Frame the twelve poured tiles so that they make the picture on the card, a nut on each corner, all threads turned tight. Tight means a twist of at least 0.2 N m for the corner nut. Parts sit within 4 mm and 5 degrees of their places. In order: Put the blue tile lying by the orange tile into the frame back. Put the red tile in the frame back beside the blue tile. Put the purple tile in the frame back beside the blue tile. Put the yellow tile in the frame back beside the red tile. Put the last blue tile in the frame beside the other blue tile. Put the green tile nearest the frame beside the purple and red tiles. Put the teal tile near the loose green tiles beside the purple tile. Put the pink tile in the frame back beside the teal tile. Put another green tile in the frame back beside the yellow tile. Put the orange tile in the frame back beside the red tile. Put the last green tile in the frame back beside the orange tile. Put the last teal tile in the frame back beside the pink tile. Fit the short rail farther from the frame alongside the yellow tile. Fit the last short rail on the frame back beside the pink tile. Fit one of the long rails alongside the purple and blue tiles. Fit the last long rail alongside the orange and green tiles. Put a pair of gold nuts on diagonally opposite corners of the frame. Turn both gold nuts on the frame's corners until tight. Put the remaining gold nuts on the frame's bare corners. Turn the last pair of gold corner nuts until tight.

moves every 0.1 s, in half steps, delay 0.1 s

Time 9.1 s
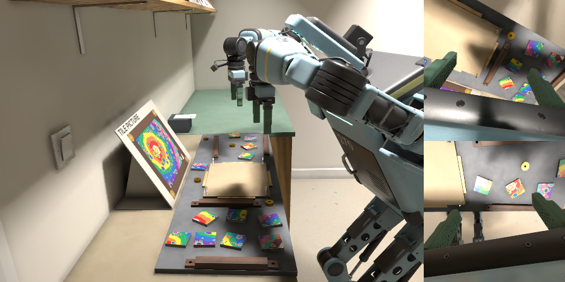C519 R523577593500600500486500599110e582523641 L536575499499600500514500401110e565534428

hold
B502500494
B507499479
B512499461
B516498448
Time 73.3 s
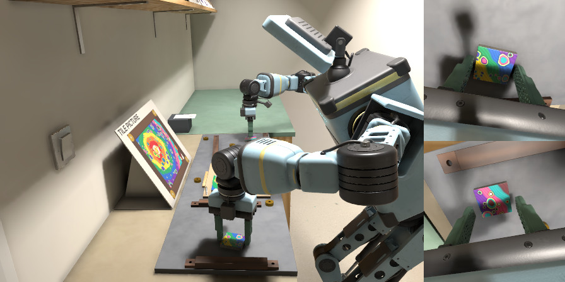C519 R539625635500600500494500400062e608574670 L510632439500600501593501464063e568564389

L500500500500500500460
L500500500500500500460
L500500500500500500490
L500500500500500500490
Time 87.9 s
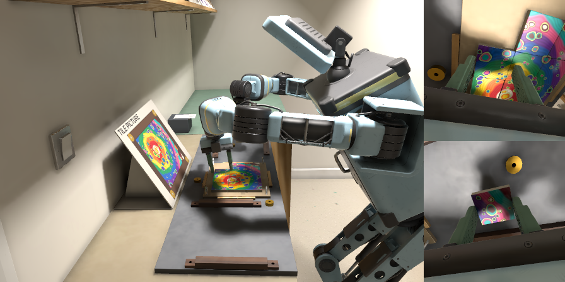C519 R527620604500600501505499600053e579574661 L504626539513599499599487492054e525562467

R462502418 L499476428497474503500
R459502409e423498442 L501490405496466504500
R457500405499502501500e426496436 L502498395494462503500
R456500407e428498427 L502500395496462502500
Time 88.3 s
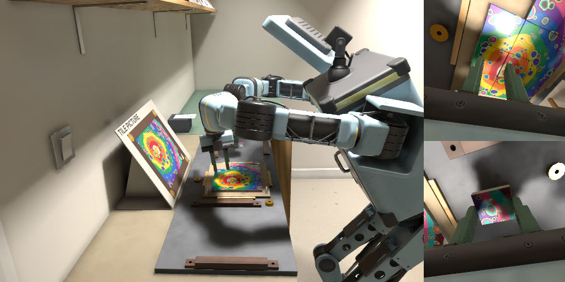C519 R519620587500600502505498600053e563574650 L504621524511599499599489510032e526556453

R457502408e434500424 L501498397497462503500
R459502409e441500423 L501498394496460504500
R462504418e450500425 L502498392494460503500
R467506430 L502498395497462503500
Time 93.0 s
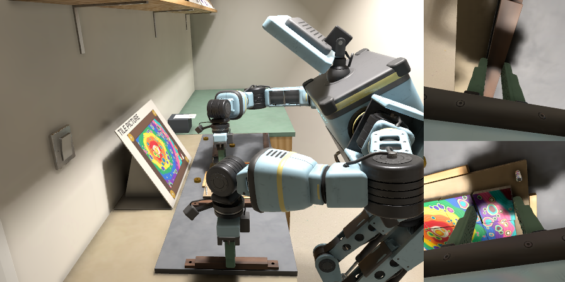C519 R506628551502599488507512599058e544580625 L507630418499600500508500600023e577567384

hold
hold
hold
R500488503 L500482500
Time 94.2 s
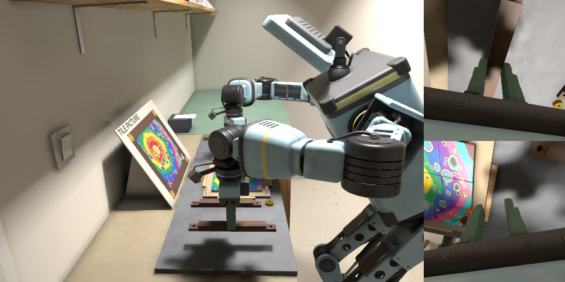C519 R520618571500600492461508592032e555574641 L509618440500600500508500600023e569560388

R571488585506438503500 L510498600
R569488587507438504500 L510500600
R569490587506438503500 L510500600e444478551
R569488587506438503500 L512500602e444472560
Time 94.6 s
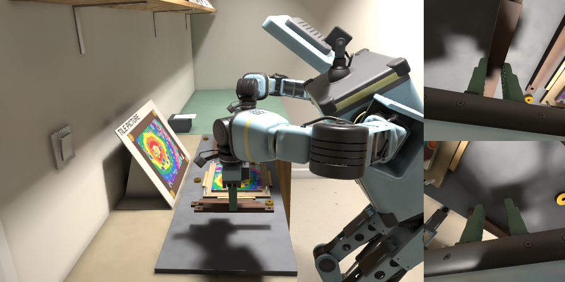C519 R535615590500600496423503564032e572574656 L512618461500600500508500600023e557555397

R568488586506440503500 L510498603
R563490579504444501500 L512500602
R556490569506450500500 L509500599
R544492552506462500500 L509500590
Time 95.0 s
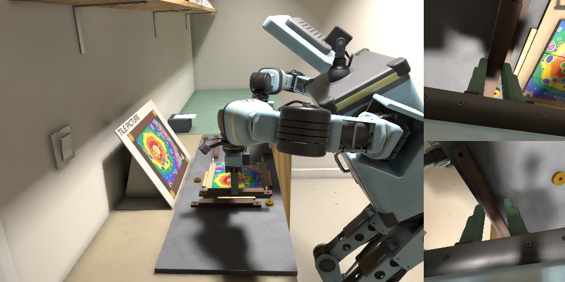C519 R551613609500600500402500522032e599572668 L514618486500600500508500600023e542550415

R528494534503474500500 L508500576e468484560
R513498518501486499500 L506504555
L503508535
L502508516
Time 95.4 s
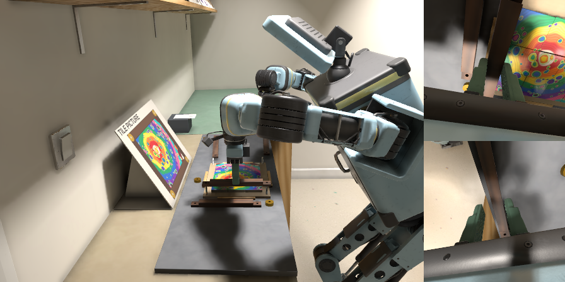C519 R555612614500600501400500509032e606572670 L515619499500600500508500600023e537548425

hold
hold
hold
L500502500
L499506501
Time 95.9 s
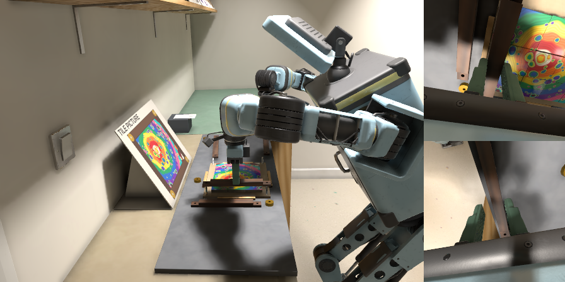C519 R554612614500600501400500509032e606572670 L516619500500600500508500600023e536548427

L499510501
L500510500
L500512497
L500516494
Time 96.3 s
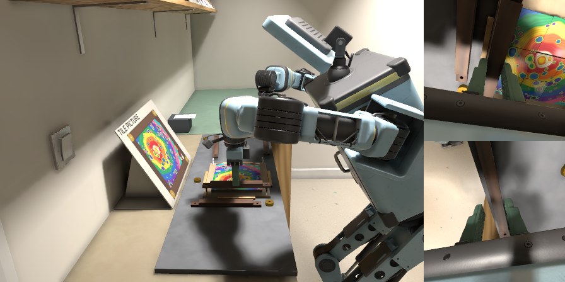C519 R554612614500600501400500509032e606572670 L515621500500600500508500600023e535550427

L500522497
L499526499
L500524500
L500516500
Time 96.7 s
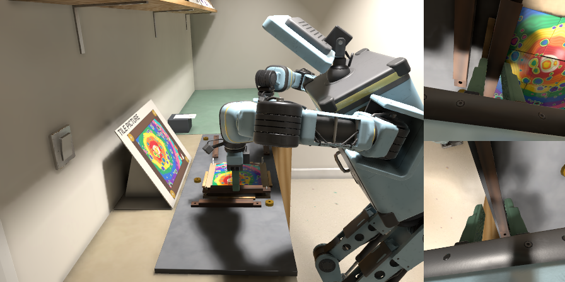C519 R554612614500600501400500510032e606572670 L515626499500600500508500600023e534552427

L500508500
L500502500500500500510
L500500500500500500507
hold
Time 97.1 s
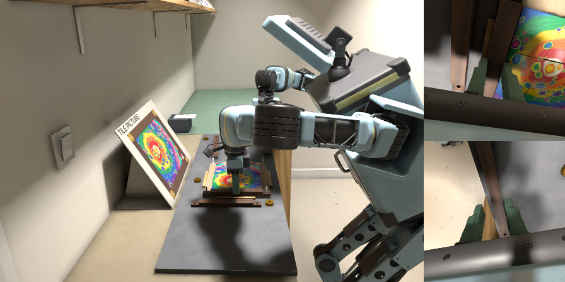C519 R554612614500600501400500509032e606572670 L515628499500600500508500600031e534553427

hold
hold
hold
L499486499
L497472494500500500503
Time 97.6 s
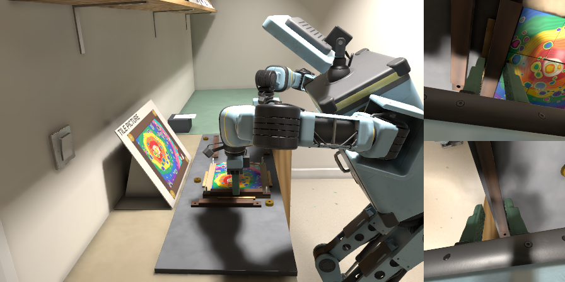C519 R554612614500600501400500509032e606572670 L515627499500600500508500600030e534552427

L487466479
L475468465
L467478456
L469488454
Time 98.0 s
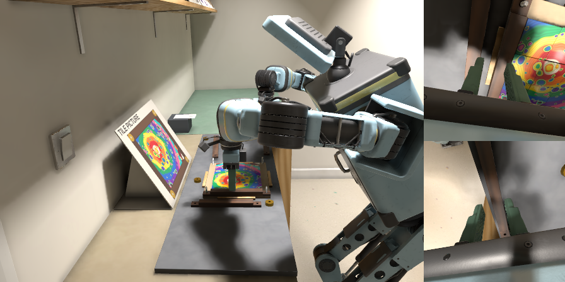C519 R554612614500600501400500509032e606572670 L511621494500600500508500600033e537551423

L475494463
L482498475e509494487
L491500486e505494494
hold
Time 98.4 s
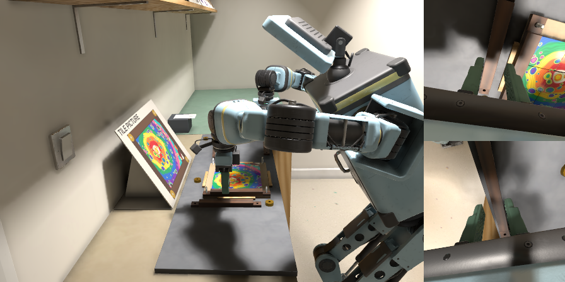C519 R554612614500600501400500510032e606572670 L507619487500600500508500600033e540551418

hold
hold
L499514501
L499530501
L500540500
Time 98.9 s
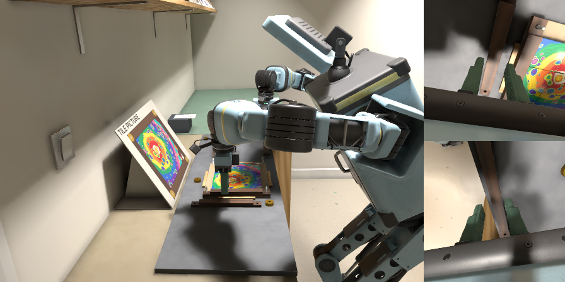C519 R554612614500600501400500510032e606572670 L506621487500600500508500600033e540551418

L500540500
L501532501
L500522500
L500512500
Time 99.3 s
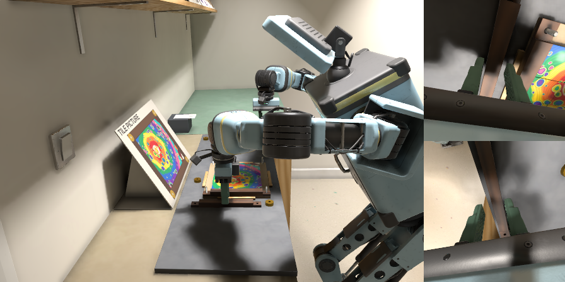C519 R554612614500600501400500509032e606572670 L506629487500600500508500600033e538556419

hold
hold
L500500500500500500467
hold
hold
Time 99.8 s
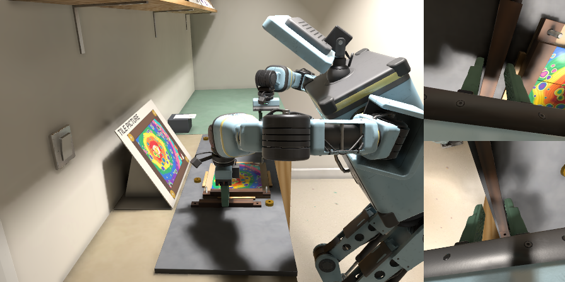C519 R554612614500600501400500509032e606572670 L506630487500600500508500600033e538556419

hold
hold
hold
L500496500
L500480500
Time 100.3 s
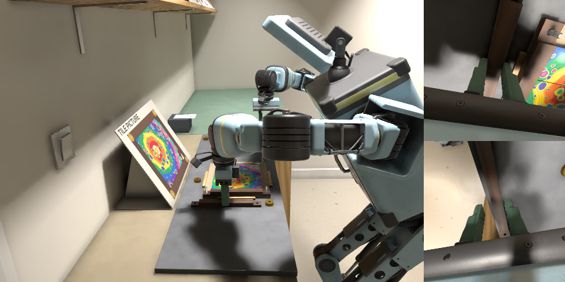C519 R554612614500600501400500509032e606572670 L506630487500600500508500600023e538556419

L500462503
L505448521
L508446544
L514462573e479468557
